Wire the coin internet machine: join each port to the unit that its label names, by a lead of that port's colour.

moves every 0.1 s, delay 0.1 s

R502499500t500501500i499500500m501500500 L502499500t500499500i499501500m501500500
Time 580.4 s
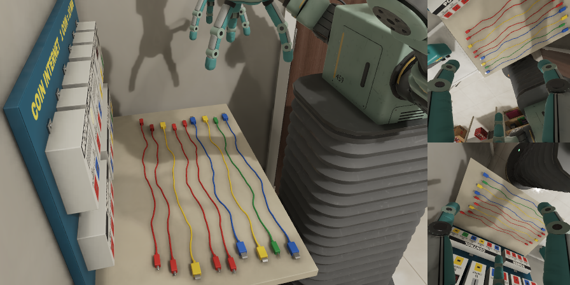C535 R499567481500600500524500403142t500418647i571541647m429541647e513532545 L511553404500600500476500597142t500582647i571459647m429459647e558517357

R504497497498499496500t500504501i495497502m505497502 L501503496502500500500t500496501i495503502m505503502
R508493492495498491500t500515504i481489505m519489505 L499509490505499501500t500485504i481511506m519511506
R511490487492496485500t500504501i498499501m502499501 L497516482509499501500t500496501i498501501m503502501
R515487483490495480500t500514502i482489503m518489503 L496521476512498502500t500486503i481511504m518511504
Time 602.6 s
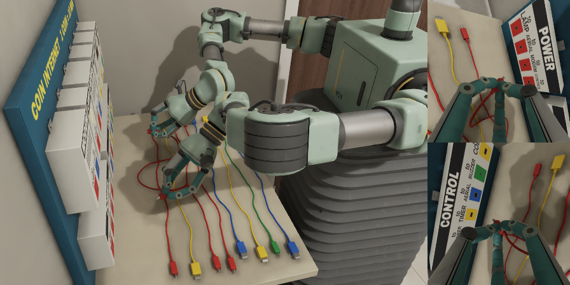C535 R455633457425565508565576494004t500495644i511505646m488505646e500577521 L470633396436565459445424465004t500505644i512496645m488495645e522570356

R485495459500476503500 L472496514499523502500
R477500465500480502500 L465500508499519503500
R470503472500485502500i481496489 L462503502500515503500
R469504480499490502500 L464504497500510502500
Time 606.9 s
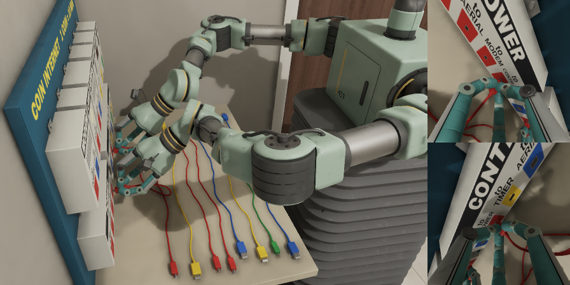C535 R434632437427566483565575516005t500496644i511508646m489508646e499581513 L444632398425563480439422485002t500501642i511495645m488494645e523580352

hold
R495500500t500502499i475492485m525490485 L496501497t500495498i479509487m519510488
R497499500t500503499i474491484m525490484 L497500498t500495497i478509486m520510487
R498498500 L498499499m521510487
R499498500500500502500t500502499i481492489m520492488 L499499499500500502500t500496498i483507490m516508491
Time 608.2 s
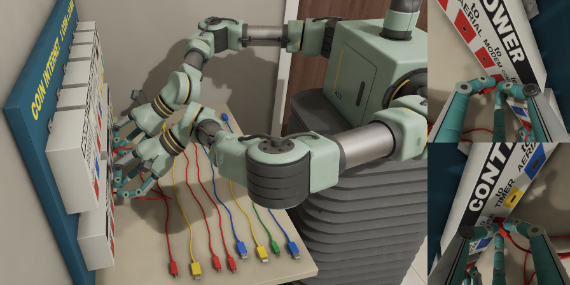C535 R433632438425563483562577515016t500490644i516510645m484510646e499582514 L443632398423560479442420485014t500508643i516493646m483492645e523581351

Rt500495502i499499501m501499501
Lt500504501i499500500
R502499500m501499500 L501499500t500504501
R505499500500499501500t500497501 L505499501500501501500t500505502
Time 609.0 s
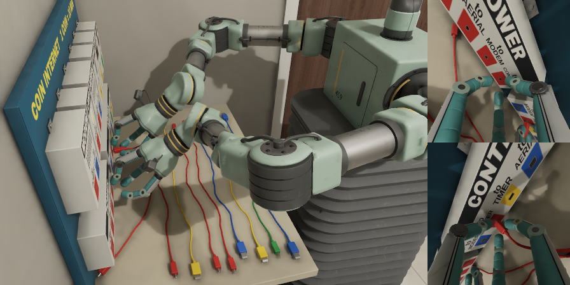C535 R436632438424562482560578515026t500479647i518510647m482511647e499582515 L445632399421559480443419486026t500522647i518490647m482490646e524581350

R514507504498500509500t500506500i495497500m504497500 L515508503499500505500t500493499i496502500m504502500
R509506502498500509500t500506500i495497500m504497500 L509506502498500507500t500493499i495503500m504502500
R504505501498500510500t500506500i495497500m505497500 L505505501498500508500t500494499m504502500
R503503500497500511500t500506500i495497500 L503503500498500510500t500495500i495503500m504502500
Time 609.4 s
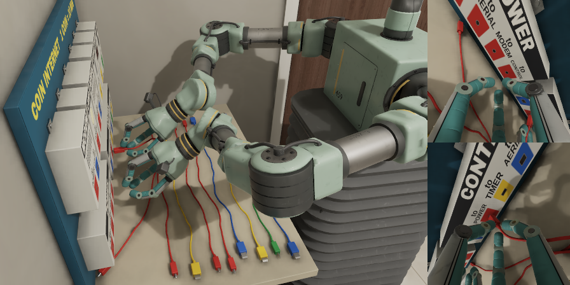C535 R440634439419555480554583513014t500485647i513507647m487508647e500587518 L449634400419555480447416487014t500514647i514492647m486492647e525584349

R502502500497500512500t500506500i494497500m505497500 L502502500497500511500t500495500i495503500m504503500
R502501500497500513500t500506499i494497499m505497499 L501501500497500513500t500496500i495503500m504503500
R501500499497500513500t500507499i498499499m505497500 L501500500497500513500t500495500i495503500m504503500
R500499499497500513500t500501499m506497499 L500498500497500513500t500496500i495503500m505502500
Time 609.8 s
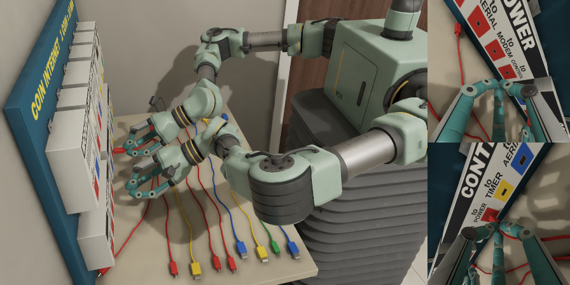C535 R440635439413545479544589511003t500492647i508505648m491505647e501592519 L450635400413545479456411489002t500508647i508495647m491495647e525589350

R499497499497500513500m507496499 L500497500497500513500t500499499i498502498m502501499
R499497499t500507496i489493494m509494494 Lt500495498i493504496m506504497
Lt500494498i493505496m506504497
R499497499499500503500 Lt500494498
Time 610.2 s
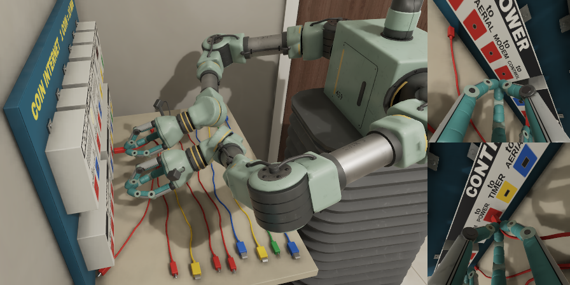C535 R440635439408533478532594508000t500494646i510505648m494504648e502598520 L449635400408533477468406492000t500507647i507496647m493496647e525593350

Lm506503497
Li493504496
hold
hold
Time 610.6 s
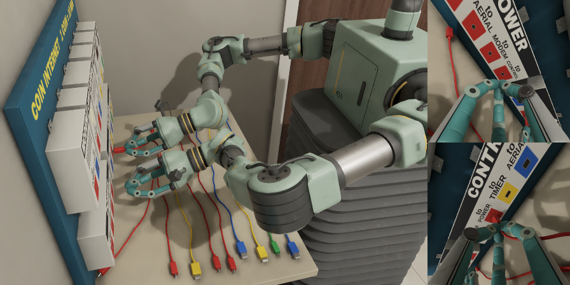C535 R440635439408531478530595507000t500495646i509505648m493504647e502599520 L449635400408531477470405493000t500506648i506496648m493496647e525594350

R498497498 Lt500495497
R498496498
R496495497
R494495497 Li494504496
R492495497 Lt500496498
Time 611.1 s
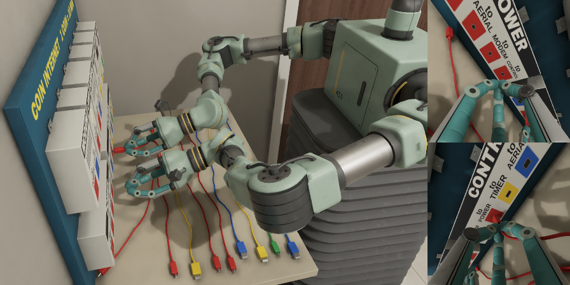C535 R440635439408531478530595507000t500495646i509505648m493504647e502599520 L449635400408531477470405493000t500507647i506496648m493496647e525594350

R490495498
R488496498 Li494503497
R487496499
R487497499t500505498i486492493m510494494e497492494
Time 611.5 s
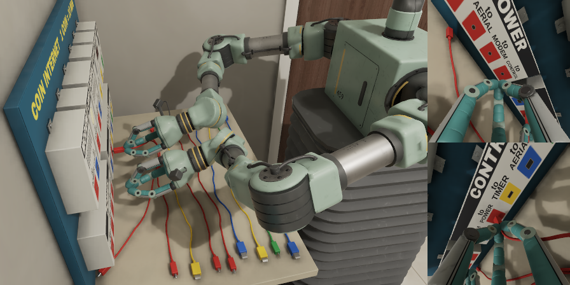C535 R439634438408531477530595507000t500497645i510506648m493505647e502598519 L450634400408531477470405493000t500507647i506496648m493496647e525594350

R487496499e498493497
Re498494496
Rt500502499i488492494m508494496
hold
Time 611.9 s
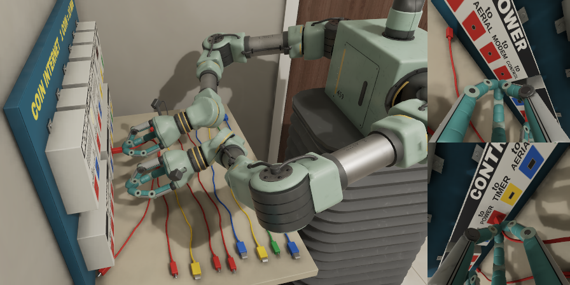C535 R438634438408532477531595508000t500498645i510507648m493505647e501597519 L450634400408531477470405493000t500507647i506496648m493496647e525594350

hold
R496497500
R500498500m508495496
R502498500t500498500i492495495m504497497 Lm505503497
Rt500490502i500500498m496502499
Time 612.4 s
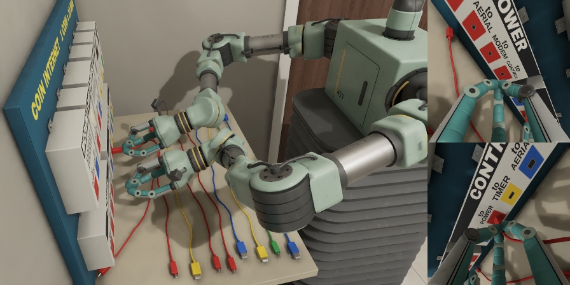C535 R438634438408532477531595508000t500498645i510506648m493505647e501596519 L449635400408531477470405493000t500507647i506496648m493496647e525594350

Rt500485502i506503498m491505500
Rt500486501i507504499m491506500
Ri507504499
Rt500497500i503502500m497502500 Lt500497497
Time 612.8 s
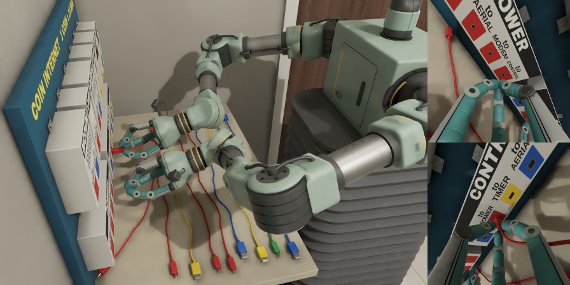C535 R438634438408531478530595507016t500484647i514508646m486508646e501597519 L449635400408532477469405492000t500507647i506496648m493496647e525594350

hold
hold
R502499501 Lt500496498i494502497
R503499501
R506498501
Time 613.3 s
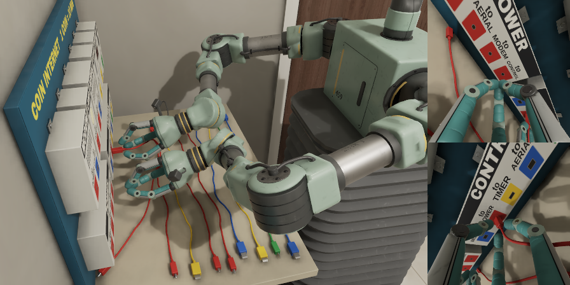C535 R439634438408531477530595507023t500481647i517510646m483510646e501597519 L449635400408531477470405492000t500507646i506496648m493496647e525594350

R508497502
R511496502
R513496503500500499500t500497500i502501500m498501500
R514494503501500495500
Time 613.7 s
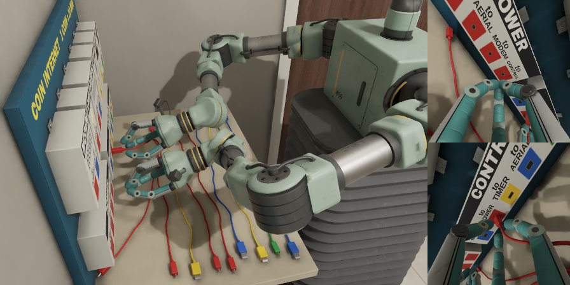C535 R440633439408531478530595507023t500481647i517510646m483510646e502597520 L449635400408531477470405492000t500507646i506496647m493496647e525594350

R514491503502500490500t500497500i503501500m497502500 Li495502497
R516486504504500484500i502501500
R518483504505500479500
R522482505506500476500
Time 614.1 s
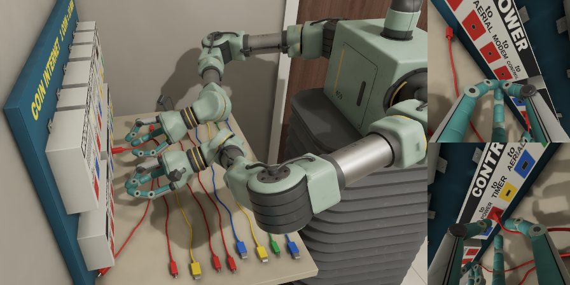C535 R444632440410538478537592509029t500478647i519511646m481511646e502594521 L449635400408531477470405492000t500507646i506496647m493496647e525594350

R525482506507500474500
R529484508507499473500
R532484513507499473500
R534482522506499476500
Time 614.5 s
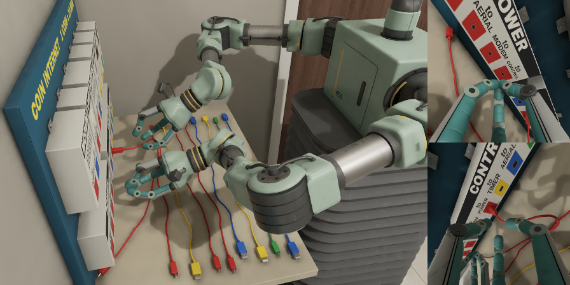C535 R451628442423560481559580514030t500477647i520511646m480512646e501582522 L449635400408531477470405492000t500507646i506496647m493496647e525594350

R535479530504499481500
R532476537503499487500
R528476538
R521477535
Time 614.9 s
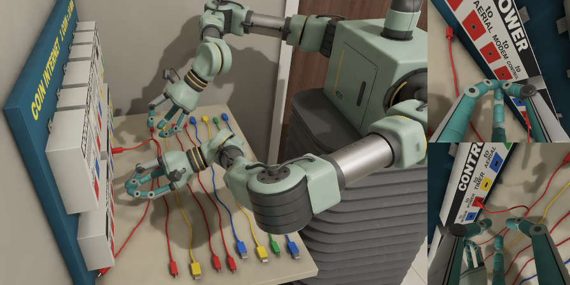C535 R461623449438577484574564519030t500477647i520511646m480512646e503571528 L449635400408531477470405492000t500507646i506496647m493496647e525594350

R515481529
R509486520
hold
hold
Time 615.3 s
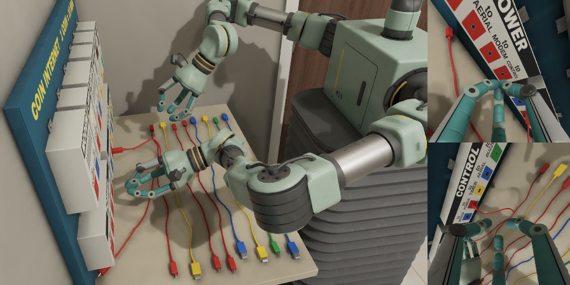C535 R466617459440578484576562520030t500477647i520511646m480512646e508566538 L449635400408531477470405493000t500507646i506496647m493496647e525594350

R501498501
hold
hold
L514498503
L528498506
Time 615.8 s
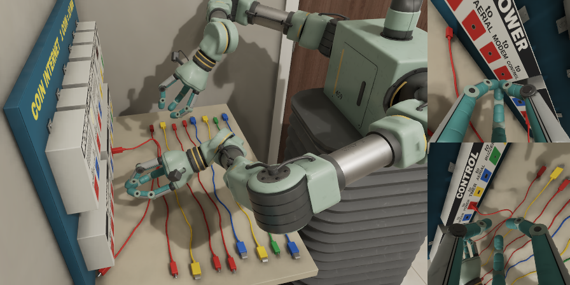C535 R466616460440579484576562520030t500477647i520511646m480512646e508566539 L449635400408531477470405493000t500507646i506496647m493496647e525594350

L545498508500500499500e505513495
L555499507501498497500e507520494
L551501501503493494500e506523499
L539503494505488492500
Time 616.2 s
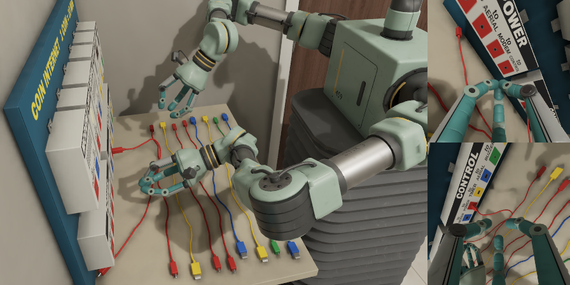C535 R466616460440579484576562520030t500477647i520511646m480512646e508566539 L459635402408532477469405492000t500507646i506496647m493496647e526597349

L524505488507483491500
L514506486508480490500
L508507485508478490500
L506507485507477491500e496512516
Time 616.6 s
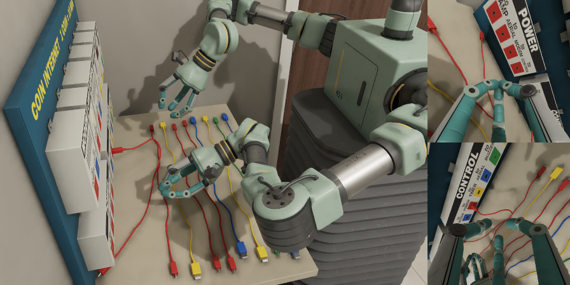C535 R466616460440579484576562520030t500477647i520511646m480512646e508566539 L469636399415542467462409481000t500507646i506496647m493496647e528605350

L505508486507477491500e491497517
L504507488507477491500e486481518
L501507488507477491500e484470516
L498507488507476491500e484466517
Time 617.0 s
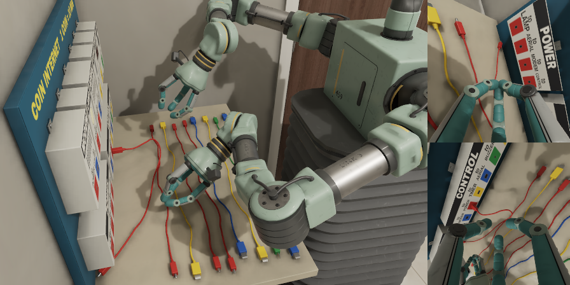C535 R466616460440579484576562520030t500477647i520511646m480512646e508566539 L470640394429552452460415466000t500507646i506496647m493496647e526606354

L490507487507476492500e486471518
L480507486507476492500e487478522
L469507486506477493500e489486524
L462506487505479493500
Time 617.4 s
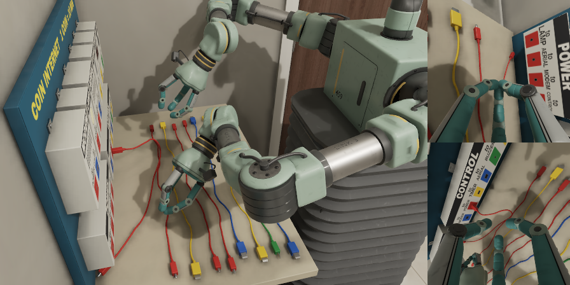C535 R466616460440579484576562520030t500477647i520511646m480512646e508566539 L468642390447562441463421450000t500507646i506496647m493496647e522596359

L458505488505482494500
L459504489505484495500
L465504490504487496500
L472503491503490497500
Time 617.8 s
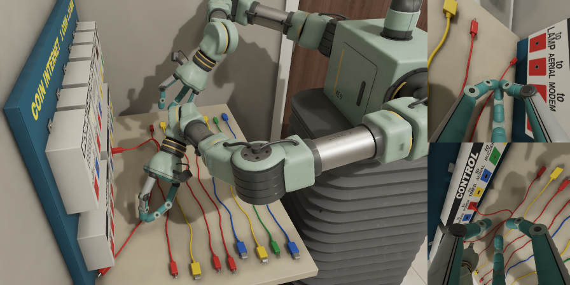C535 R466616460440579484576562520030t500477647i520511646m480512646e508566539 L457645387465568435470427439000t500507646i506496647m493496647e519595368

L483502494502494498500
hold
L498500498
hold
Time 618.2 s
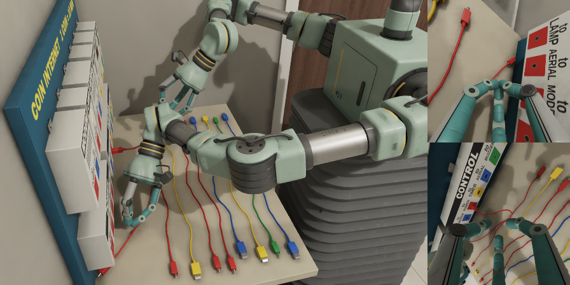C535 R466616460440579484576562520030t500477647i520511646m480512646e508566539 L449646385473571434473429435000t500507646i506496647m493496647e517596375

hold
hold
R501498499500504500500t500502500i498499500m502498500 L502505500i494502497
R501499499501510501500t500504498i495498498m504497498 L502512499
R501499498501516501500t500503500i498499500m502499500 L502517499
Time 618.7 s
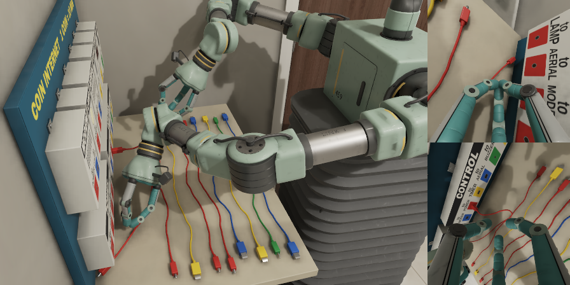C535 R466616460440579485576562519029t500478647i520511646m480511646e508566539 L449646384473571435473429435000t500507646i506496647m493496647e517597376

R501499499501521502500t500504499i496498499m504498499 L502518499
R498499502501524502500t500509497i489494495m511494495 L502515499
R495500506501526502500t500501500i498499500m502499500 L502512499
R492501511501527502500t500505498i493496497m507496497 L502508499i494503497
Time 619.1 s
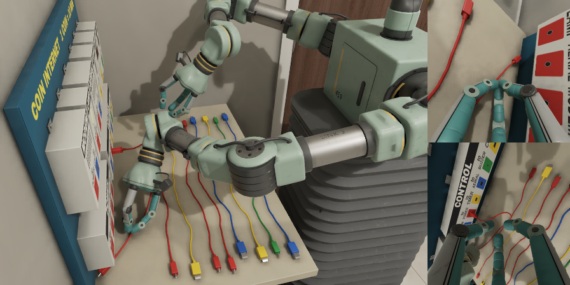C535 R466617460437578496578563506016t500484645i514508645m486508645e506561532 L449652384473571435473429435000t500507646i506496647m493496647e518600377

R489502514501527502500t500495502i506503503m495503503 L503505501t500489495i487507492m513507492
R487503517502527502500t500496502 L506502509t500483491i479512485m520511486
R485504519502527502500i506503503 L511501519t500481489i477513482m522513483
R484505520502527502500 L515500528500501500500i477513483
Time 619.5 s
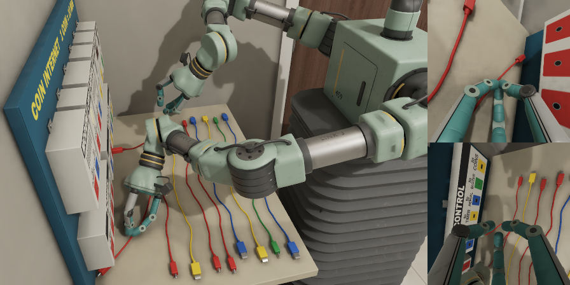C535 R463617465438577515575564485017t500483646i514508645m486508645e505556524 L449654385473571434473429435000t500506646i506497647m494497647e518601377

R484505522501527502500 L517500533
R483504523501527502500 L518500536500502500500t500481489i477513483
R483504524501527502500 L519500536
R482504525501528501500 L519500536
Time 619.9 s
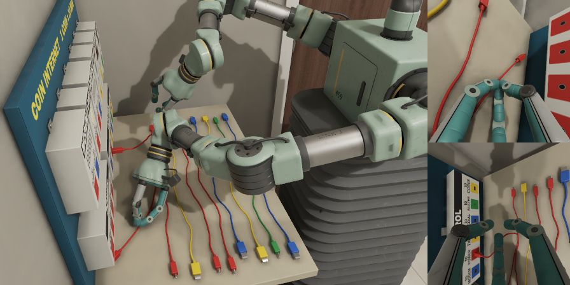C535 R458619472443575533567566466021t500481647i516509646m484509646e504554518 L453654393472570434473429435000t500506646i505498647m494497646e517602381

R481505524500527501500 L519500536501501500500
R482505524500527501500 L518500533
R483506522501527502500 L516499530501502499500
R486507521501527502500 L512497520500501499500
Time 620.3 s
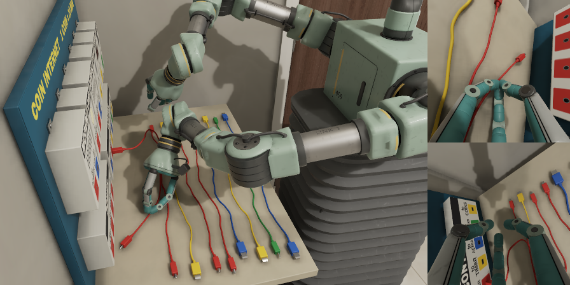C535 R452621479454575548555566449021t500481647i516509646m484509646e503553514 L457654403471570435472429435000t500506647i505498647m494497646e517602386

R489508517502527503500 L508494513
R492508513502526503500 L505487505
R494508509503524503500 L503480502
R495507504502521503500 L502473500e496479499
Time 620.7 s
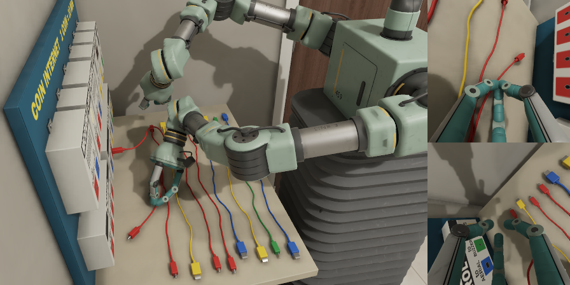C535 R448624486468573560537568437021t500481647i516509646m484509646e502555507 L460654409471571435471429436000t500506647i505497647m494497646e517601389

R497506501502519502500 L502470499e495471499
R497506499502516502500 L502471499
R498505498501513501500e496518480 L502475499
L502483499
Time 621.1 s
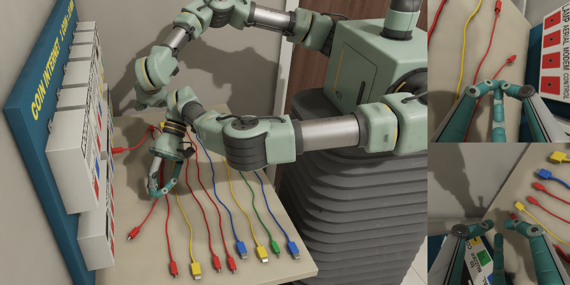C535 R447626487479571567521570432021t500481647i516509646m484509646e500558499 L460646409471571435471429436000t500506646i505497647m494497646e515593389

Lt500488493i484509489m514508490
Lt500495497i493504496m506503497
Lt500497498i495502497m504501498
Lt500497498m504502498
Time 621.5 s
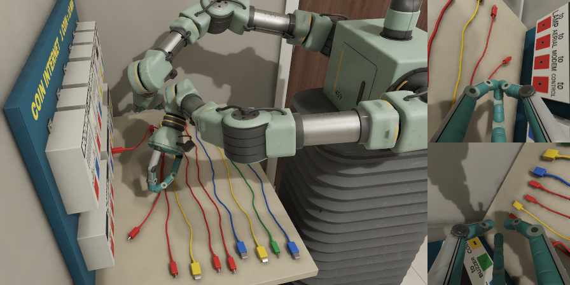C535 R446627487484571569516570431021t500481647i516509646m484509646e500560496 L460642409471571435471429436000t500506647i506496647m494496647e515589388

hold
hold
hold
hold
L503498499
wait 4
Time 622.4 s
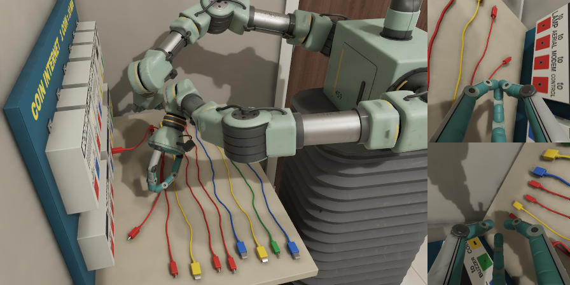C535 R446627487484571569516570431021t500481647i516509646m484509646e500560496 L460642409471571435471429436000t500507647i506496647m493496647e515589388

L512499500500501500500t500497498i496502497m503502497e500495496
L523500498500503500500t500501499i499500499m500500499e500485487
L529503485500506500500t500507500i505496500m495497500
R502499499 L526507471500507500500t500507500i505496500
L512511461501508500500t500509500i508495500m493496500
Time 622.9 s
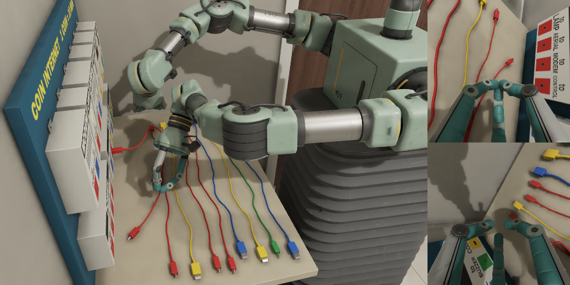C535 R446627487484571569516570431021t500481647i516509646m484509646e500560496 L464642408469570436470429437002t500509646i507495647m492495646e515585385

L495511460501507500500t500505500i505497500m496497500
L481509468t500506500i506497500m494497500
L473507478500503500500t500503500m496498500
L472504486i503499500
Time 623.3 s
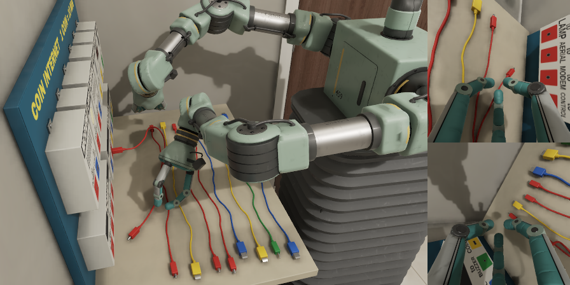C535 R446628487484571569516571431021t500481647i516509646m484509646e500560496 L465646397465571439465430438019t500518646i514490647m486491646e517589372

L476502491500502500500i501500500
L484500495t500499500i500501500
hold
Lm501501500
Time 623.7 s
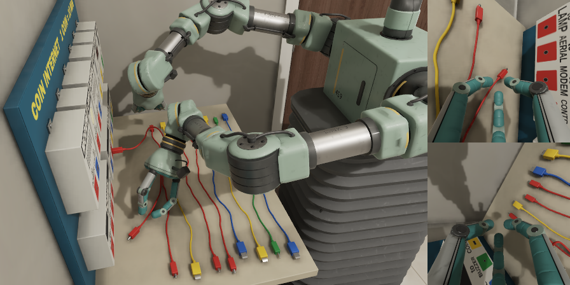C535 R446628487484571569516570431021t500481647i516509646m484509646e500560496 L457647394464571439463430439023t500520646i517490647m483490646e517593372

hold
hold
hold
L497504494499499500500
L493510488500498500500
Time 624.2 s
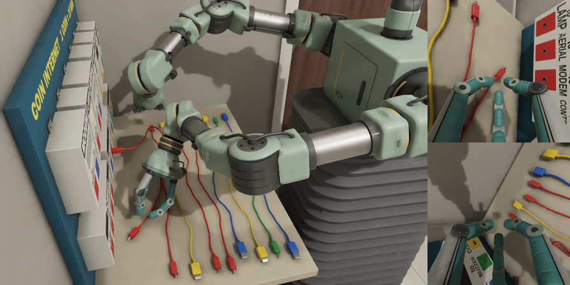C535 R446628487484571569516571431021t500481647i516509646m484509646e500560496 L456647393463571440463430439022t500519646i517490647m484491646e518594372

L489515482500497500500
L488517480
L490514482
L493510486
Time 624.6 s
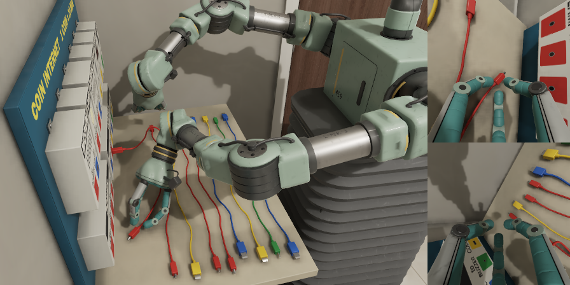C535 R446628487484571569516571431021t500481647i516509646m484509646e500560496 L453652389465571439464430439022t500519646i517490647m484491646e518597372

hold
L499502496t500497500i496502500m503502500
L501503498t500496500i496502500m504502500
L501504499t500496500i496502500m504502500
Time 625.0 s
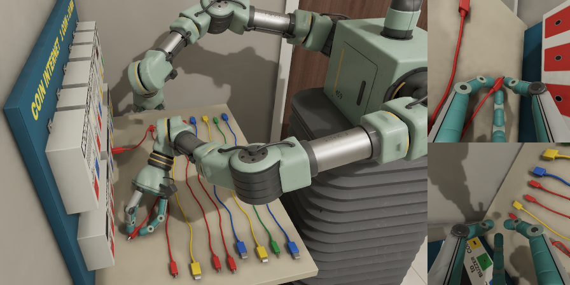C535 R446628487484571569516571431021t500481647i516509646m484509646e500560496 L451654386465571439465430438018t500517646i515492646m485492646e519599371

L502504500t500496500i496502500m504502500
L502503500t500496500i500498500m500498500
Lt500496500
Lt500496500
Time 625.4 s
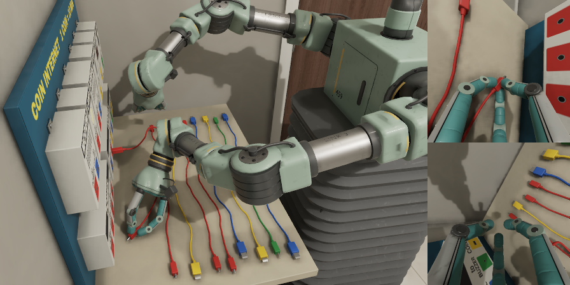C535 R446627487484571569516570431021t500481647i516509646m484509646e500560496 L451655386465571439465429439010t500512646i513495646m487495646e519599371

Lt500499499i496499499m503499499
Lt500495497i490503496m510503496
Lt500490494i485507492m515507492
Lt500489494i484507492m516507492
Lm515506492
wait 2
L507491503500503500500
